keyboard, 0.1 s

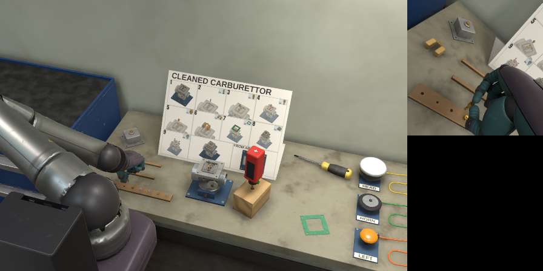R -244 1048 1016, 2 100 4, 30 -5 95, 0, tips 18 36 106, 19 55 108, 7 43 68, -10 40 61, -21 40 55. Base. Camera 1097, 0 65 76, 100 0 0

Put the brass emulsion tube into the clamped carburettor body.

> d21 r10 middle 0 0 -1 ring 0 0 -1 little 0 0 -1
